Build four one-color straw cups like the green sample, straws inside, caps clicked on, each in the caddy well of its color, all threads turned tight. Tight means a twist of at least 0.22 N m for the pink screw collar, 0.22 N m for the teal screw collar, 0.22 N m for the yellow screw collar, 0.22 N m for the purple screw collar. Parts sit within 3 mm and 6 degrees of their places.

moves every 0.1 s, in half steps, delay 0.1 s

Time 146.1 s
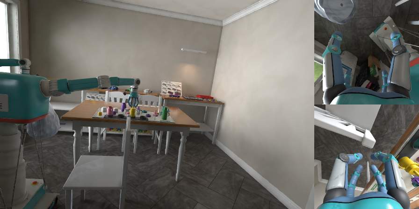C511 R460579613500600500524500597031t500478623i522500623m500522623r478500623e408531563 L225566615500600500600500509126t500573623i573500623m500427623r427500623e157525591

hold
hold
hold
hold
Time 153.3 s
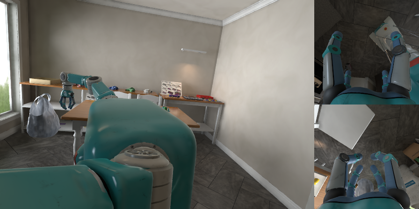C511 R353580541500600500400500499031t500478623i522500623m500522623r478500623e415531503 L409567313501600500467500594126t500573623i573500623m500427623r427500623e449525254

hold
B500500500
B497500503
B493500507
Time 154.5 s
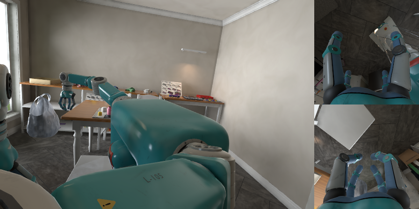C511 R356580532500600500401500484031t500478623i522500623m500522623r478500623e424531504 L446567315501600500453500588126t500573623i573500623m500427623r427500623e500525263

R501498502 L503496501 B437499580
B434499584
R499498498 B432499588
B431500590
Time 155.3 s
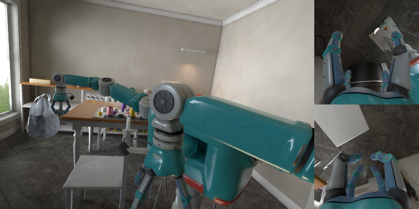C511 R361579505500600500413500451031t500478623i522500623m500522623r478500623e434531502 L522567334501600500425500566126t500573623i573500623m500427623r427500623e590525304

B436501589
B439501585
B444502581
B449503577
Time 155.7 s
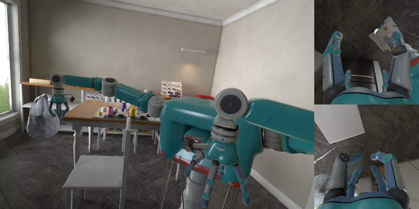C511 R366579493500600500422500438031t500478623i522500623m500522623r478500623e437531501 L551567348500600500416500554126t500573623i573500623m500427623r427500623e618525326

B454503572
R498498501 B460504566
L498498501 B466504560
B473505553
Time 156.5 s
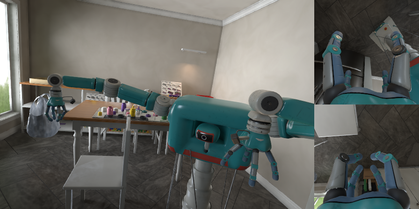C511 R372579473500600500436500423031t500478623i522500623m500522623r478500623e440531496 L583566370500600500407500535126t500573623i573500623m500427623r427500623e654525361

hold
hold
hold
R500498500
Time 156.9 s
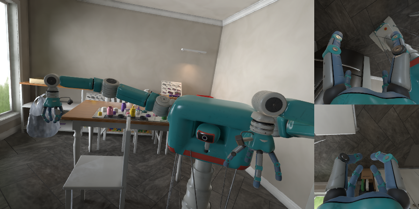C511 R372579469500600500438500422031t500478623i522500623m500522623r478500623e440531493 L585567370500600501406500534126t500573623i573500623m500427623r427500623e656525363

hold
hold
B500500500
B500500498
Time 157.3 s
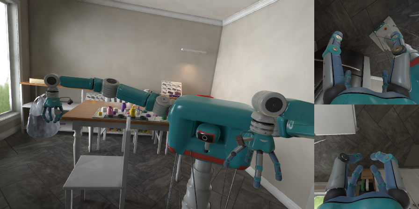C511 R372579469500600500438500422031t500478623i522500623m500522623r478500623e440531493 L585567370500600501406500534126t500573623i573500623m500427623r427500623e656525363

B498500493
B497500487
B498500481
B498499476
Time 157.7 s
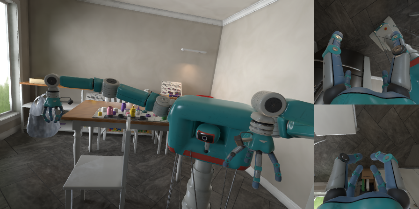C511 R372580472500600500437500423031t500478623i522500623m500522623r478500623e440531495 L583567369501600501406500535126t500573623i573500623m500427623r427500623e655525362

R501498502 B498499472
B499498469
B499496465
L498498501 B499495461
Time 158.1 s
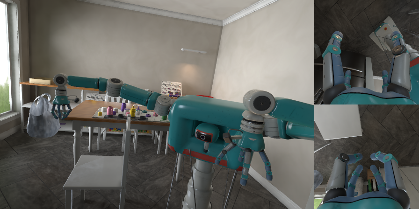C511 R374579489500600500431500428031t500478623i522500623m500522623r478500623e444530507 L576567370500600501409500542126t500573623i573500623m500427623r427500623e647525357

R499498503 B499494457
B499493453
L500498500 B499492449
B499490445
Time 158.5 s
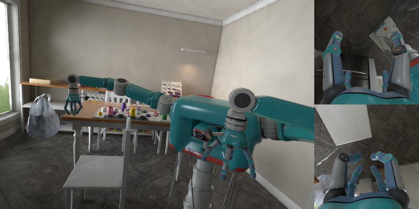C511 R380579520500600500421500439031t500478623i522500623m500522623r478500623e453530529 L563567373501600500416500555126t500573623i573500623m500427623r427500623e628525348

B499488442
R501498502 L500498500 B499487438
B499485435
B498483433
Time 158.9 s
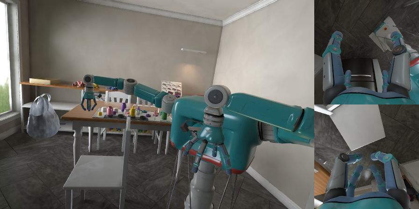C511 R391579551500600500413500452031t500478623i522500623m500522623r478500623e463530547 L549567377501600500426500567126t500573623i573500623m500427623r427500623e612525343

B498481431
R500498500 B498478428
B498476426
L499498503 B498474428
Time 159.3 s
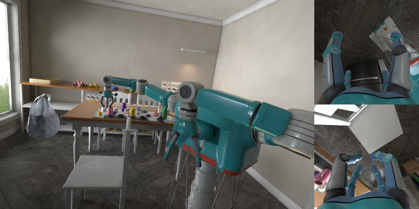C511 R418579596500600500403500475031t500478623i522500623m500522623r478500623e490531577 L528567388501600500445500583126t500573623i573500623m500427623r427500623e577525340

B498471428
B497469428
B497466428
B497463423
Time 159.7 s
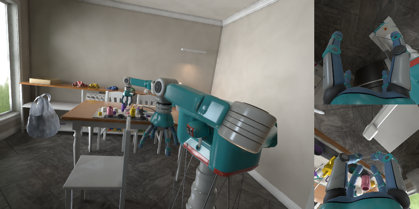C511 R448580627500600500400500496031t500478623i522500623m500522623r478500623e510531591 L512567401501600500463500593126t500573623i573500623m500427623r427500623e553525343

R502498506 B497461422
B497457432
R497498497 B496454434
B496452432
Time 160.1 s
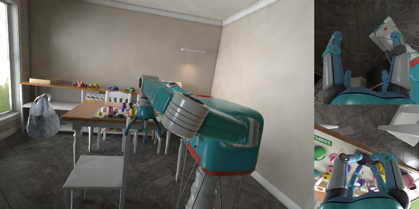C511 R500580660500600500403500526031t500478623i522500623m500522623r478500623e553531607 L494567425501600500493500600126t500573623i573500623m500427623r427500623e513525358

B496449430
B497446422
L500498500 B498444410
R508496503500502500500 B501442407
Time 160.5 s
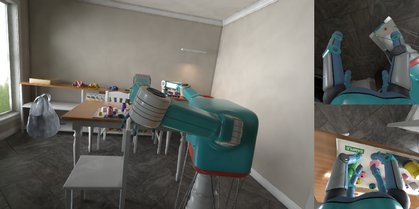C511 R544579671500600500411500546031t500478623i522500623m500522623r478500623e586531609 L487567443501600500515500599126t500573623i573500623m500427623r427500623e491525376

R501500502 B505439418
B508436437
B507435445
B506433445
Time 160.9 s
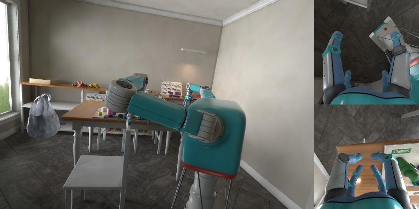C511 R597580675500600499426500567031t500478623i522500623m500522623r478500623e615531605 L483567470501600499540500592126t500573623i573500623m500427623r427500623e472525399

R503496501 B506430449
R496498501 B505428451
B504427452
B504425456
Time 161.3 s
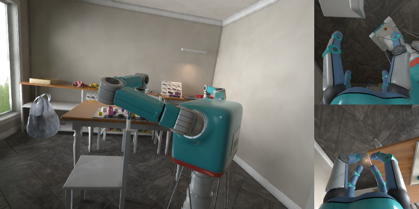C511 R645580666500600499445500584031t500478623i522500623m500522623r478500623e648531592 L484567495501600499561500579126t500573623i573500623m500427623r427500623e454525433

B503422460
R499500503 B503421462
B503419465
L500498500 B502417469
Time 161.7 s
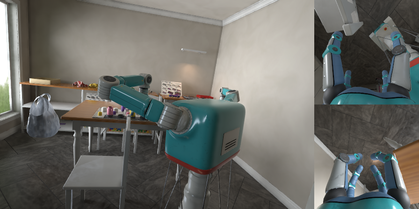C511 R674579653500600500460500592031t500478623i522500623m500522623r478500623e663531582 L488567511500600499573500568126t500573623i573500623m500427623r427500623e448525451

B502416473
B501414478
R498498501 B501412482
B501411486
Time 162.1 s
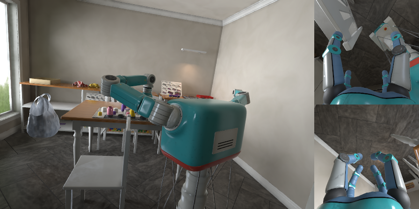C511 R701580637500600500475500597031t500478623i522500623m500522623r478500623e679531568 L493567527500600499583500555126t500573623i573500623m500427623r427500623e445525476

R498498501 B500410491
B499408495
B499407500
R502496499 B498406504
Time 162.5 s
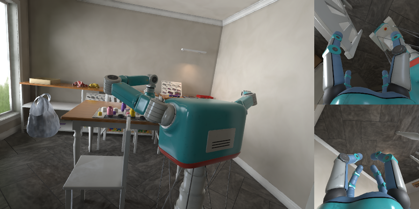C511 R712580628500600500483500599031t500478623i522500623m500522623r478500623e684531562 L497567534500600499587500549126t500573623i573500623m500427623r427500623e444525485

B498405509
R494498502500498500500 L499496496 B496406503
hold
R507498495
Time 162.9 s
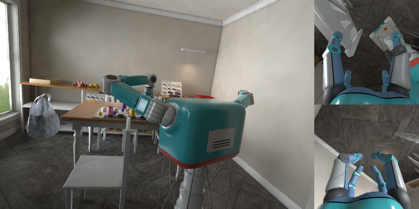C511 R705579634500600500479500598031t500478623i522500623m500522623r478500623e680531567 L494567531500600499585500552126t500573623i573500623m500427623r427500623e444525480

hold
hold
hold
R496496500
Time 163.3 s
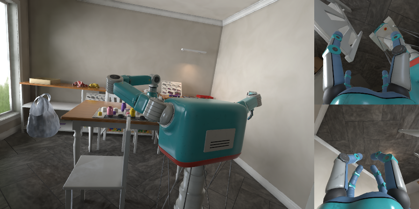C511 R719580623500600500487500599031t500478623i522500623m500522623r478500623e687531558 L500567538500600499590500545126t500573623i573500623m500427623r427500623e445525492

hold
hold
R509498496
hold
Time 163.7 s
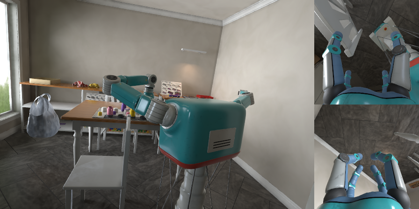C511 R708580632500600499480500598031t500478623i522500623m500522623r478500623e685531562 L496567532500600499586500551126t500573623i573500623m500427623r427500623e445525486

R500498500500500500500 B500499512
B501498532
R497494497 B508498519
R506498500 B514499495
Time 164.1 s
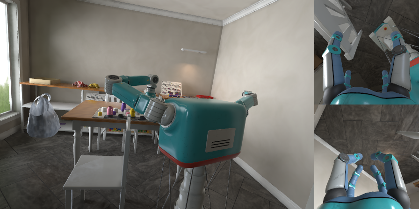C511 R710579630500600500482501598031t500478623i522500623m500522623r478500623e683531563 L496567535500600500588500548126t500573623i573500623m500427623r427500623e443525489

B521498498
B529498493
B537498492
B543497490
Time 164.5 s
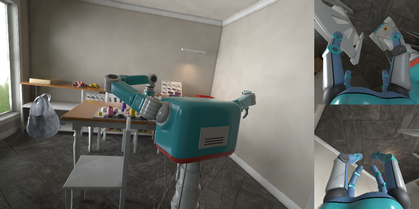C511 R713579632500600500487500599031t500478623i522500623m500522623r478500623e682531567 L495567547500600499589500545126t500573623i573500623m500427623r427500623e440525501

B549497485
R501496497 B554497484
B559496484
B563496481
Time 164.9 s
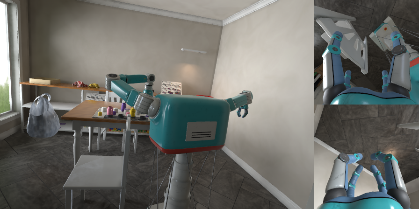C511 R716580640500600500496500600031t500478623i522500623m500522623r478500623e679531580 L491567576500600499593500536126t500573623i573500623m500427623r427500623e431525540

B565496480
R502498499 B567495480
B569495479
B570494481
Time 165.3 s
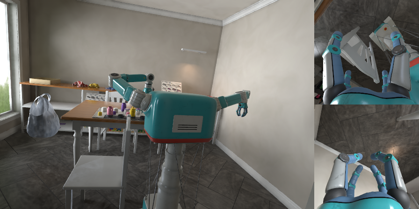C511 R720580648500600500506500600031t500478623i522500623m500522623r478500623e678531590 L490567607500600499596500527126t500573623i573500623m500427623r427500623e427525572

B569494481
R500498500 B568494483
B566494485
B563493487
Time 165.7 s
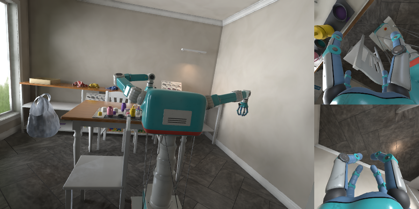C511 R726580658500600499517501598031t500478623i522500623m500522623r478500623e677531605 L492567643500600499599500515126t500573623i573500623m500427623r427500623e426525616

B560493488
B557493492
B552492495
B546492497
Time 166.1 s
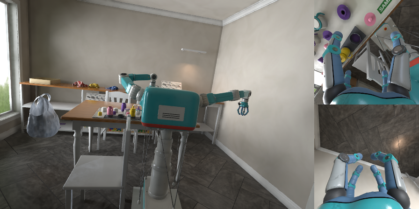C511 R732580666500600499527501596031t500478623i522500623m500522623r478500623e678531618 L498567675500600499600500505126t500573623i573500623m500427623r427500623e429525654

B541492500
B535491504
B528491508
B522491511
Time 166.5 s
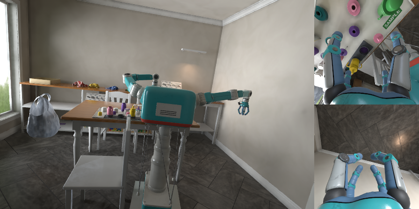C511 R736580671500600499534501594031t500478623i522500623m500522623r478500623e679531628 L503567698500600499600500498126t500573623i573500623m500427623r427500623e434525683

B515490515
hold
hold
hold
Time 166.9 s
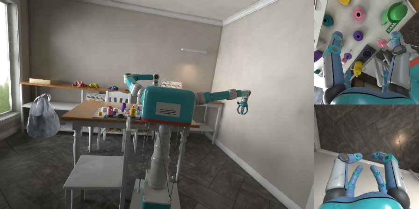C511 R736580679500600499533501595031t500478623i522500623m500522623r478500623e679531634 L502567702500600499600500500126t500573623i573500623m500427623r427500623e433525684

hold
hold
L498498501
hold
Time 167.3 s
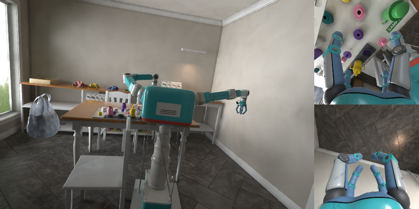C511 R735580680500600499532501595031t500478623i522500623m500522623r478500623e678531636 L501567701500600499600500500126t500573623i573500623m500427623r427500623e432525684

hold
hold
L508494510502498499500t500497500i497500500m500503500r503500500 B500500500
L518492523504496499500t500489500i489500500m500511500r511500500
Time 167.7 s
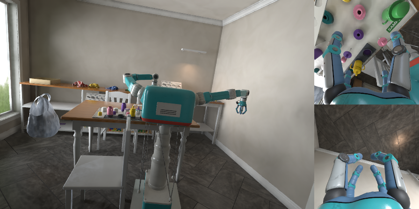C511 R735580680500600499532501595031t500478623i522500623m500522623r478500623e678531635 L501567701500600499600500501126t500573623i573500623m500427623r427500623e433525684

L533502541506494498500t500488500i488500500m500512500r512500500
L545518560507492495500t500490500i489500500m500511500r511500500
L554532571509490495500t500493500i489500500m500511500r511500500
L557538574509490495500t500494500i489500500m500511500r511500500
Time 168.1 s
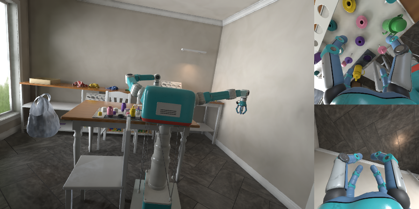C511 R735580680500600500532501595031t500478623i522500623m500522623r478500623e678531635 L508568710502600503600498505108t500561623i561500623m500439623r439500623e439526687

L558540576509490495500t500495500i489500500m500511500r511500500
L558540578510488494500t500495500i489500500m500511500r511500500
L558540578510488494500t500493500i489500500m500511500r511500500
L558540576510490494500t500492500i496500500m500504500r504500500
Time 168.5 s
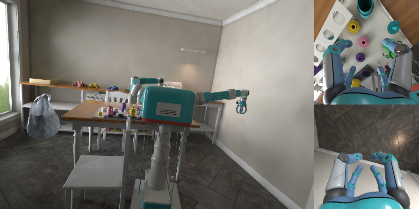C511 R735580680500600499532501595031t500478623i522500623m500522623r478500623e679531636 L521577728505599509599493513089t500554624i549500623m500451623r451500623e453532692

L557540574510490494500t500491500i495500500m500505500r505500500
L553540570510490494500t500491500i496500500m500504500r504500500
L544538558509492495500t500500499i493500499m500507499r507500499
L535532545507494495500t500484497i472500492m500528492r528500492
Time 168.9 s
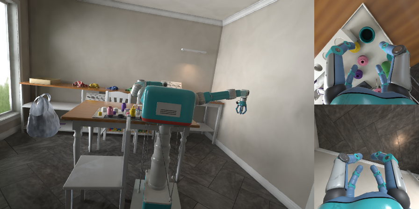C511 R735580680500600499532501595031t500478623i522500623m500522623r478500623e679531636 L534587744509598516597488520072t500544624i542500624m500458624r458500624e470537693

L522524530505496496500t500495499i493500499m500507499r507500499
L512518515t500498500i505500501m500495501r495500501
L504508505
hold
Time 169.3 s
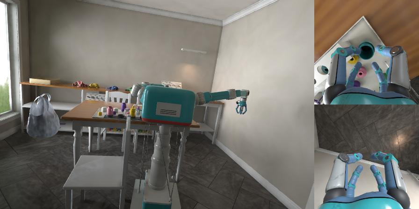C511 R735580680500600499532501595031t500478623i522500623m500522623r478500623e678531636 L539594752511598519596485523057t500538623i533500622m500467622r467500622e480542692

hold
hold
hold
hold
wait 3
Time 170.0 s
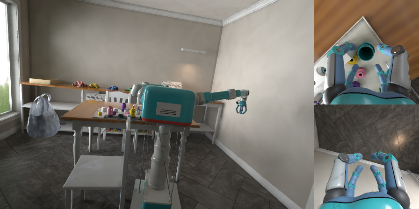C511 R735580680500600499532501595031t500478623i522500623m500522623r478500623e678531636 L539594752511598519596485523065t500540623i539500623m500461623r461500623e480542693

L501494497
hold
hold
hold
L498512501
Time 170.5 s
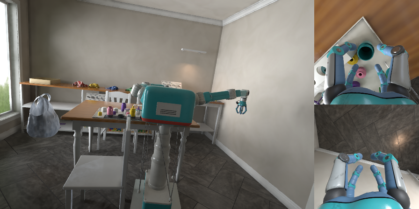C511 R735580680500600499532501595031t500478623i522500623m500522623r478500623e678531636 L540593752511598519596485523065t500540623i539500623m500461623r461500623e480542692

L496526501
L496534500
L497534499
L499528498
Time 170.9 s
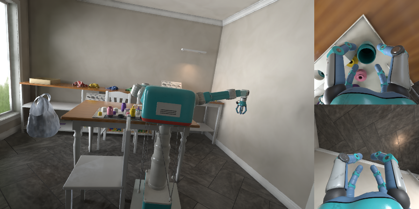C511 R735580680500600499532501595031t500478623i522500623m500522623r478500623e678531636 L539600752511598519596485523065t500540623i539500623m500461623r461500623e480544693

L501520497
L501510497
hold
hold
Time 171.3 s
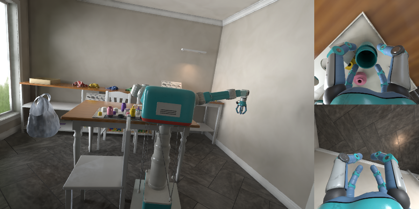C511 R735580680500600499532501595031t500478623i522500623m500522623r478500623e678531636 L539604752511598519596485523065t500540623i539500623m500461623r461500623e480547693

Lt500496500i496500500m500504500r504500500
Li495500500m500505500r505500500
Lt500495500i495500500m500505500r505500500
Lt500495500i495500500m500505500r505500500
Lt500496500i495500500m500505500r505500500
L499498498t500496500i495500500m500505500r505500500
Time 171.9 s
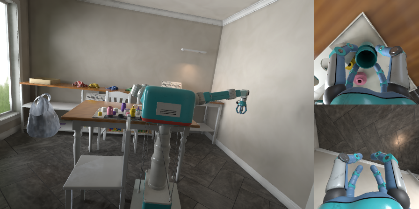C511 R735580680500600499532501595031t500478623i522500623m500522623r478500623e678531636 L539604752511598519596485523056t500535623i534500623m500466623r466500623e480547693

Lt500496500i495500500m500505500r505500500
Lt500496500i495500500m500505500r505500500
Lt500496500i494500500m500506500r505500500
Lt500498500i495500499m500505499r505500499
